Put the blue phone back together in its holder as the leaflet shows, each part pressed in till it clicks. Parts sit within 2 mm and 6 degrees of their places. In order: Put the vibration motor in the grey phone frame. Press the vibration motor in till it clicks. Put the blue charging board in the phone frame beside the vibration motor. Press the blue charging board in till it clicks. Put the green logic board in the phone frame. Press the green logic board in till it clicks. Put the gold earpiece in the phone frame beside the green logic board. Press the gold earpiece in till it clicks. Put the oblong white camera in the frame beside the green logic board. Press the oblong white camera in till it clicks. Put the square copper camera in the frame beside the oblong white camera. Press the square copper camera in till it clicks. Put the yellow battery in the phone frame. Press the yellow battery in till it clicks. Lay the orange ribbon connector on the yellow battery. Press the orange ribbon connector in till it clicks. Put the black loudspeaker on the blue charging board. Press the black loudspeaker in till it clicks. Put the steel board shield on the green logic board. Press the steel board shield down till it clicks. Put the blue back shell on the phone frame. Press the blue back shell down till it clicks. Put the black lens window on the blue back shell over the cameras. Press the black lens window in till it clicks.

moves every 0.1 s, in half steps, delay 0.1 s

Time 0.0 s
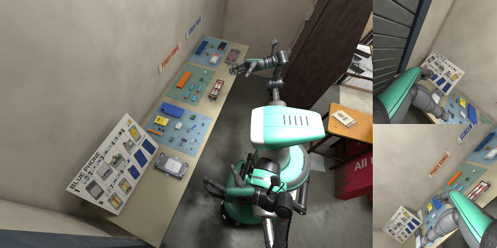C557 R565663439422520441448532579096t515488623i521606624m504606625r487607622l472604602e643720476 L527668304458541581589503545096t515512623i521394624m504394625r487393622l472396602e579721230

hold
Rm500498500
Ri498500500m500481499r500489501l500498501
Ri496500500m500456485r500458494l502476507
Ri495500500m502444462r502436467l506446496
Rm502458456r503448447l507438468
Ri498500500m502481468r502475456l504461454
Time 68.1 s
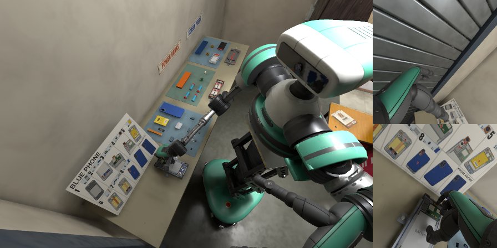C557 R464741347507600497409508541040t515509615i515583616m507544574r490540566l479539560e539689404 L523579259419541542547503588096t515512623i521394624m504394625r487393622l472396602e632617233

R508538502i500502502
R510540503
Ri500503504
Ri500503505
hold
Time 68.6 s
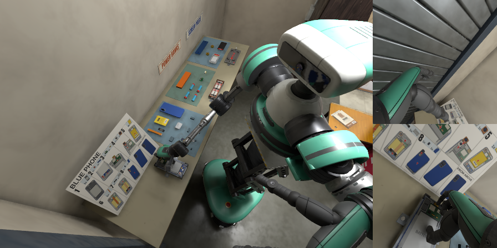C557 R464742347503600497409504541039t515509615i515583613m507544574r490540566l479539560e540690404 L524579259419540542547503588096t515512623i521394624m504394625r487393622l472396602e632617233

Ri501504506
hold
Ri501505507
R507530504t501507492i501495495
R507518504t501512491i501489494
R507502504497498489500t501512492i501488493
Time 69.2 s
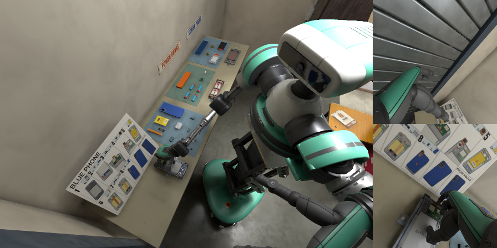C557 R464741347502600497409503541038t516511614i515583614m507544574r490540566l479539560e540690405 L524579259419540542547503588096t515512623i521394624m504394625r487393622l472396602e632617233

R505476503495496497500t501509497i501488498
R511462510494490511500t501510499i501494499
R524470519491480525500t501508500i501495500
R533482527490468536500i501495500
R538488531491460538500t500498500i500498499
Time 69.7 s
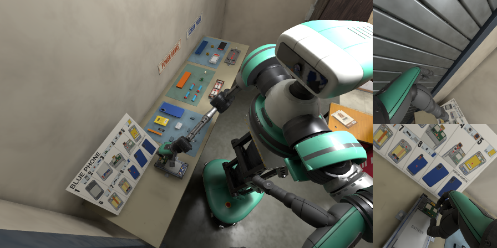C557 R467737349497600493406499533014t517527606i517568608m507544574r490540566l479539560e544692413 L523579259419541542547503588096t515512623i521394624m504394625r487393622l472396602e632617233

R540492535496454538500i500495498m500500499r500500498l500500498e544482618
R540494535501452537500t500499500i500498500m499500500r501500500l501500500
R545496535507448531500t500503500r500500501l500500501
R547498536511446526500t500501499r500500501l500500501
R545500539517446520500t500504499i500496499m500500498r500500498l500501498
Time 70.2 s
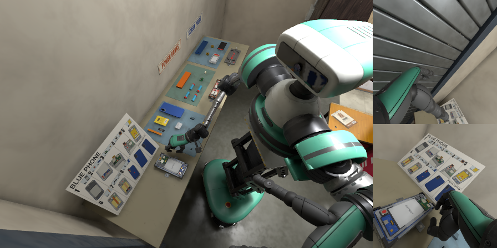C557 R476734357469594485406468492011t517528606i518564608m506544574r490540566l479539559e556687442 L523579259419541542547503588096t515512623i521394624m504394625r487393622l472396602e632617233

R543504538520446513500t500499500i500499500m500500501r500500499l500500499
R540504539521444507500t500502500i500498499m500500499r500500499
R539506538522444500500t500501501i500502501m500500502r500500501l500500501
R539506538523444494500i500501500
R537510537523444490500
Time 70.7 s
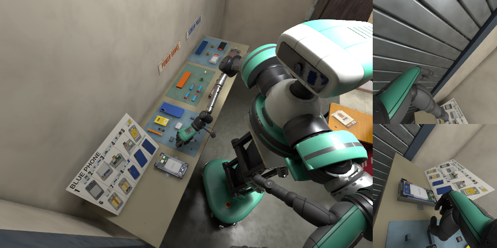C557 R488735367467593485427465442008t517530606i518562607m506543573r490540565l478539559e556669462 L523579259419541542547503588096t515512623i521394624m504394625r487393622l472396602e632617233

R533510536519450485500
R527512530515458485500
R525512526512462486500
R519512524509466487500
R515512519507472488500
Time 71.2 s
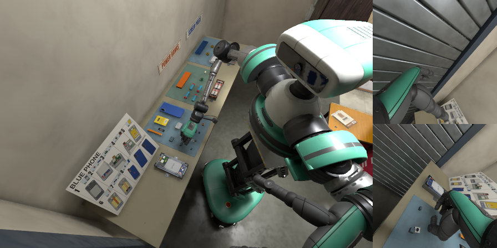C557 R497738376483598490457483411008t517531607i518564608m506543574r490540566l478539559e546651468 L523579259419541542547503588096t515512623i521394624m504394625r487393622l472396602e632617233

R513514514506478489500
R511514513506480489500e463468485
R510514515505482491500e469474486
R509518514503484490500
R509516509502486492500e485498490
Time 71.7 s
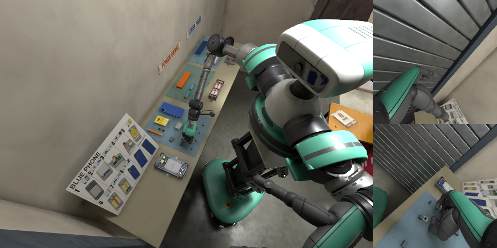C557 R501742381494599492475491404008t517531607i518564608m506543574r490540566l478539559e537641465 L523579259419541542547503588096t515512623i521394624m504394625r487393622l472396602e632617233

R505508503e494502495
R502502501499498497500e496498498
Re498500499
hold
hold
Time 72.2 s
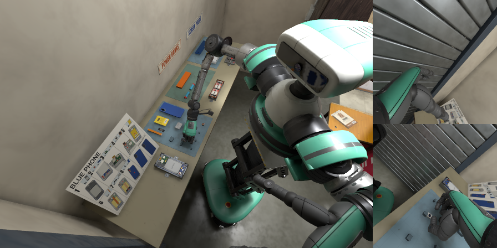C557 R502744382498600492481492402008t517531607i518564608m506543574r490540566l478539559e534641464 L523579259419541542547503588096t515512623i521394624m504394625r487393622l472396602e632617233

hold
R501506498
R503516499500504500500
R503520499
R502520501503504499500
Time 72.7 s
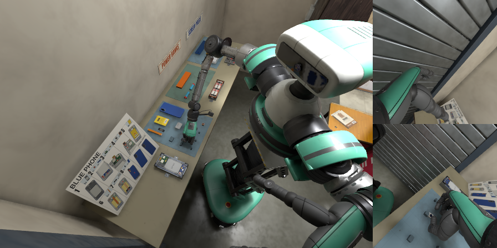C557 R503746382498600492479492403008t517531607i518564608m506543574r490540566l478539559e534641463 L523579259419541542547503588096t515512623i521394624m504394625r487393622l472396602e632617233

R500518500
R500514500
R500508500
hold
R500500500
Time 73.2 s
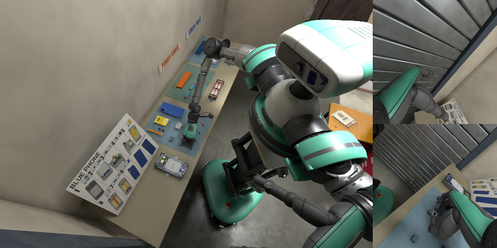C557 R503750382499600493478493403008t517531607i518564608m506543574r490540566l478539559e532643461 L523579259419541542547503588096t515512623i521394624m504394625r487393622l472396602e632617233

hold
Rt500503500i500497500
Rt500505500i500495500
R501500503
Ri500495500
Ri500495500
Rt500498500i500499500
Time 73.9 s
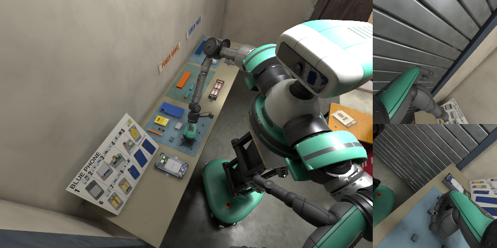C557 R503750382498600493478493403001t517535607i518559608m506543574r490540566l478539559e533643461 L523579259419541542547503588096t515512623i521394624m504394625r487393622l472396602e632617233

Rt501499498i501498498m500500499
Rt501502498i501497498m500500497r500500497l501500497
Rt501502498
Rt500503499i500496499m500500497r500500497
Rm500500497r500500497l500500498
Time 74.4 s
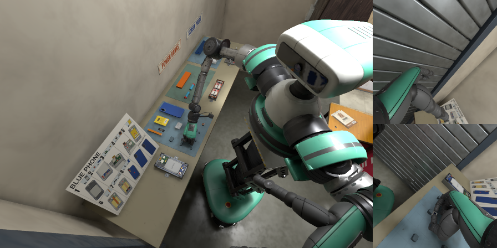C557 R503750382498600493478493403001t518534606i519557607m506544572r490540564l479539557e533643461 L523579259419541542547503588096t515512623i521394624m504394625r487393622l472396602e632617233

Rt500504499m500500497r500500497l500500498
Rm500500497l500500498
Rm500500497r500501497l500501498
R500494500
R500486500m500500497l500501498
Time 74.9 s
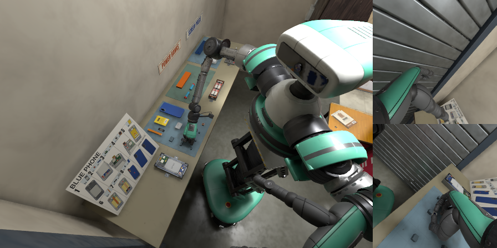C557 R503750382498600493478493403001t518534606i518557608m506544568r490540560l479540554e533643461 L523579259419541542547503588096t515512623i521394624m504394625r487393622l472396602e632617233

R498480499499500502500
R496478495498502504500i501496498m500501498r499501499l500501499e503486506
R490478488498502508500e494484499
R487478482498502512500
R479476471496502516500e518520509
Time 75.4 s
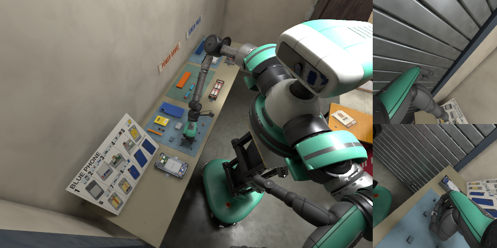C557 R502745381495600492477492403001t518534607i519557608m506544564r490542558l478541552e533640462 L523579259419541542547503588096t515512623i521394624m504394625r487393622l472396602e632617233

R466476462493506521500e537550515
R454476458492508528500
R442476447489508530500
R431482437485510528500
R424488430487510520500
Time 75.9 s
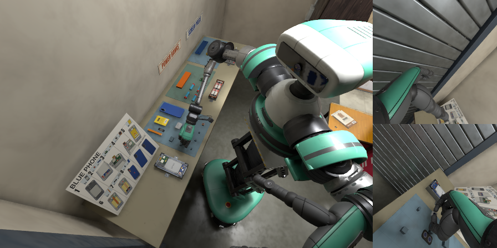C557 R491739370475596487476481405002t518534607i519557608m506545564r490542558l478541552e539651463 L523579259419541542547503588096t515512623i521394624m504394625r487393622l472396602e632617233

R420492429490510511500
R419498426493510496500
R422502425498508486500
R432504432505506478500
R445508446509504471500
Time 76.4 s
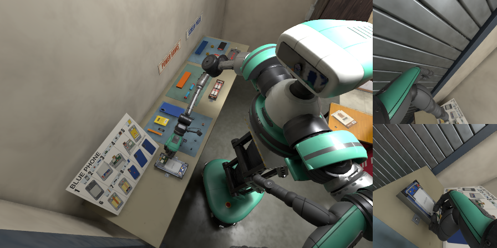C557 R471738351471594482468473409002t518534607i519557608m506545564r490542558l478541552e528661448 L523579259419541542547503588096t515512623i521394624m504394625r487393622l472396602e632617233

R452510461510504472500
R457508475513506475500e446450418
R470508480510504481500e473486439
R485506485506502485500
R493504492503500490500
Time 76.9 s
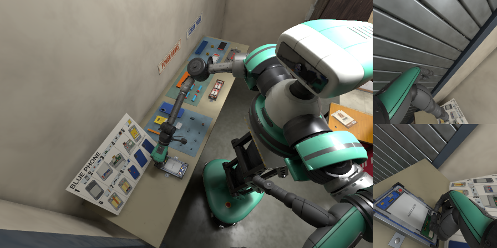C557 R460740341493599492460489409002t518534607i519557608m506545564r490542558l478541552e511649426 L523579259419541542547503588096t515512623i521394624m504394625r487393622l472396602e632617233

hold
hold
hold
hold
hold
R498504499503502499500
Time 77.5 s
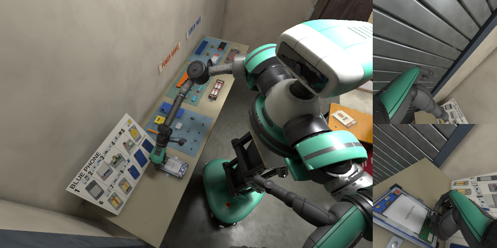C557 R459741340497600493460492409002t518534607i519557608m506545564r490542558l478541552e511651423 L523579259419541542547503588096t515512623i521394624m504394625r487393622l472396602e632617233

R497508496
R497510496503502499500
R500510500
R500506500
hold
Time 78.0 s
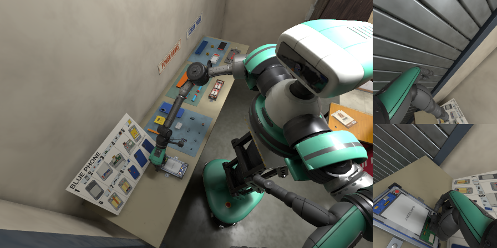C557 R458743339498600495458494409002t518534607i519557608m506545564r490542558l478541552e510651421 L523579259419541542547503588096t515512623i521394624m504394625r487393622l472396602e632617233

hold
hold
hold
Rt500502499i500498499
Rt500501500i500499500
Rt500499500i500501500
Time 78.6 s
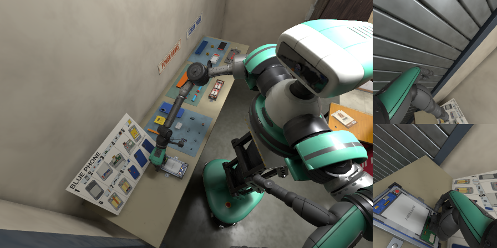C557 R458743339498600495458494409002t518534607i519557608m506545564r490542558l478541552e510651421 L523579259419541542547503588096t515512623i521394624m504394625r487393622l472396602e632617233

Rt500498500i500502500
Rt500497500i500503500
Rt500496500i499505500m500500501r500500501l500500501
Rt500491500i499510500m500499505r500500503
Rt499487501i498514500m500500506r500499504l501497503
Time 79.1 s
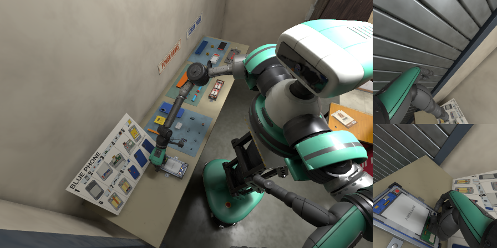C557 R458743339498600495458494409006t518531606i519560608m506545564r490542558l478541552e510651421 L523579259419541542547503588096t515512623i521394624m504394625r487393622l472396602e632617233

Rt498484503i498517501m500500506l501498504
Rt497485509i498517508m500500505l500499502
Rt496488510m500499504r500500502l500500502
R501504503500500500500t496489508r500500502l500500502
Rt497487506
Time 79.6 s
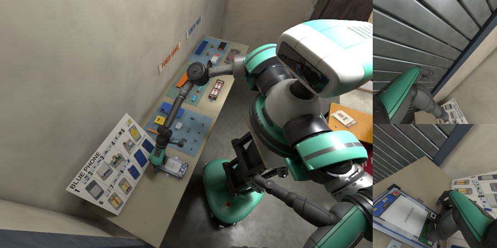C557 R458742338497600494458494409032t516516612i515583615m506544573r490541562l478539556e510651421 L523579259419540542547503588096t515512623i521394624m504394625r487393622l472396602e632617233

Rt497487504r500500502l501500502
Rt497486503r500500502
R503518511t497486501l501500502
R503512511t497485501l500500501
R503504511t498485500
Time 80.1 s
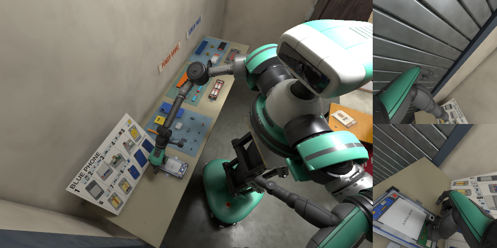C557 R458740338497600495458494409034t514514616i515585616m506543574r490541565l479539559e510650421 L523579259419540542547503588096t515512623i521394624m504394625r487393622l472396602e632617233

R503494511t499486500
R503486508
R503482508t501501499
R508488511t502508499
R510494515504500497500t502509499
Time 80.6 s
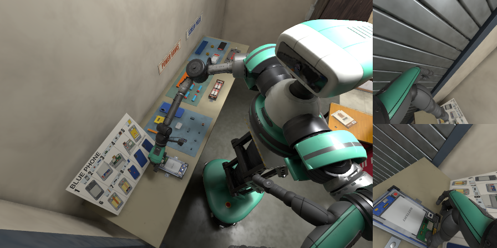C557 R458738340497600495458494409049t513500616i515585616m506543574r490541565l478539560e510648424 L523579259419541542547503588096t515512623i521394624m504394625r487393622l472396602e632617233

R508498515506500497500
R504500514509498496500t501503500
R505500512512498495500e493484492
R506498510512500495500
R506498510511500497500
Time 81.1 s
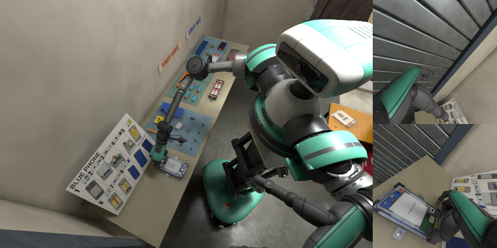C557 R461738344500600501459501409040t515509615i515585616m506543574r490541565l478539560e509645425 L523579259419541542547503588096t515512623i521394624m504394625r487393622l472396602e632617233

R505500512509498496500
R505502512
R505506512503500499500
R504508509
R502510505
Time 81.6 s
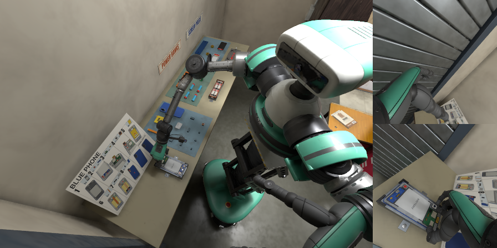C557 R462738347503600507459508409039t515509616i515585616m506543574r490541565l478539560e509643425 L523579259419541542547503588096t515512623i521394624m504394625r487393622l472396602e632617233

R503514504
R501518503
R503526504
R505532507i499501502
R506538510
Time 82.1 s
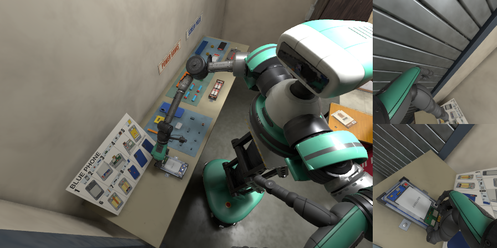C557 R462740347502600506459506409039t515509616i516583614m506543574r490541565l478539560e509645425 L523579259419540542547503588096t515512623i521394624m504394625r487393622l472396602e632617233

R507540513
R507540513i500504505
hold
Ri500506506
hold
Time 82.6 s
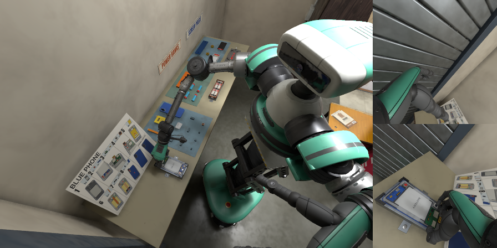C557 R462741347500600503459503409038t515509615i515581613m506543574r490541565l478539560e510646425 L524579259419540542547503588096t515512623i521394624m504394625r487393622l472396602e632617233

Ri499508507
Ri499509507
hold
R507534513t500506491i500498494
R507522513t501512491i501492493
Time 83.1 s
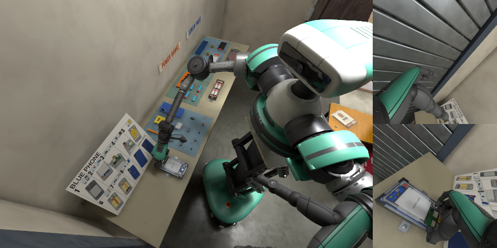C557 R462740347500600503459502409038t515509615i515581616m506543574r490541565l478539560e510646426 L524579259419540542547503588096t515512623i521394624m504394625r487393622l472396602e632617233

R505504512t501512492i502490493e496484495
R504478509505500498500t501510497i502488497e495470506
R510464515498500508500t501510499i501494499
R526474527490500519500i500495500
R539482534483498523500i500495500
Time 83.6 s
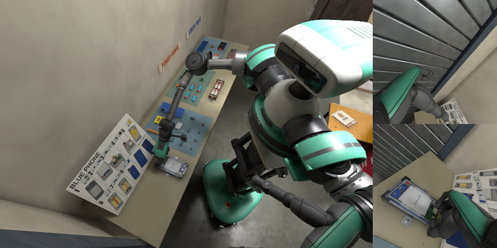C557 R464737351498600505459503409015t517526606i517569608m506543574r490541565l478539560e509641428 L522579259419541542547503588096t515512623i521394624m504394625r487393622l472396602e632617233

R548488539481498524500t500495500i501498499e559542599
R547492545483500525500t500496499i501495498m500500498r500500498l500500498e584566607
R553494562484500526500t500499500i500498500m500500501r500499501l501500500
R566494573486500527500t501503500
R574494582493500521500t501504501
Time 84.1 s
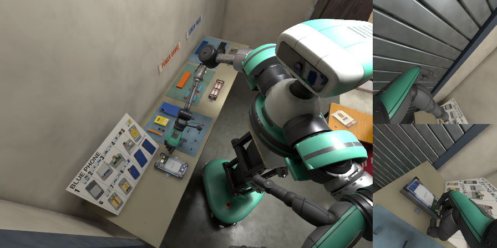C557 R476734363475596489462480410012t517526606i518564607m506543573r490540565l479539559e526649453 L523579259419541542547503588096t515512623i521394624m504394625r487393622l472396602e632617233

R577496586498500512500t500501500i500498500m500501500r500501500
R574500582503500504500t500501500i500500501
R574504582507500495500t500501500i500501500
R573506581509500487500i500501500
R571508580509500482500
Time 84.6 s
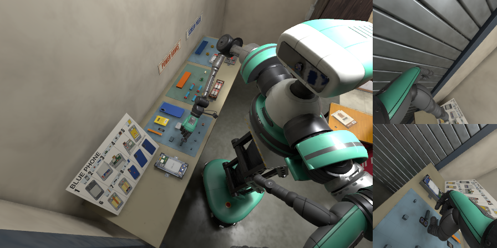C557 R496734384470595490463479410010t518529606i518565608m506544574r490541566l479539559e551646471 L523579259419540542547503588096t515512623i521394624m504394625r487393622l472396602e632617233

R559510567508500481500
R546510554506500485500
R540512544505500487500
R538512540503500486500
R531510532502500488500
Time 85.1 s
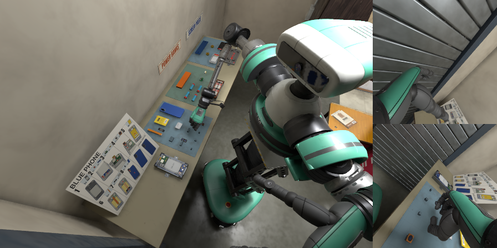C557 R511736400484599496460489409010t518530606i518565608m506544574r490541566l479539559e559634476 L523579259419541542547503588096t515512623i521394624m504394625r487393622l472396602e632617233

R523510526500498491500
R520510522497498492500
R517510523497500492500e510494503 Le496502498
R517508524498498490500e512494504
R519518524497496489500e512508502 Le489514494
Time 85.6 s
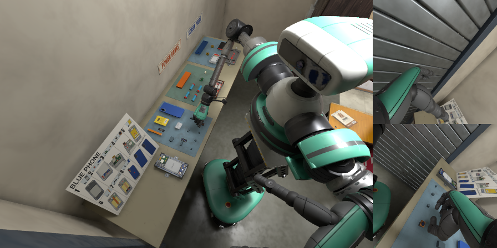C557 R517739407491600496459493409010t518530606i518565608m506544574r490541566l479539559e562630477 L523579259419541542547503588096t515512623i521394624m504394625r487393622l472396602e633615234

R515508519493498492500
R511510517495500493500
R507508508
hold
hold
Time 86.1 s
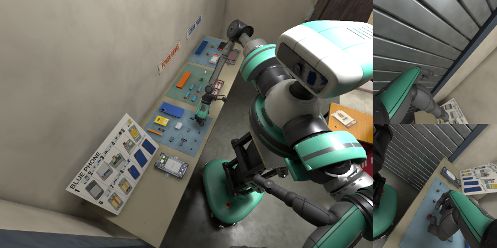C557 R520742411497600493460493409010t518530606i518565608m506544574r490541566l479539559e563631478 L523579259419541542547503588096t515512623i521394624m504394625r487393622l472396602e632617233

hold
R502506501
R502514501
R502520501
R501522503502498501500
R502518501
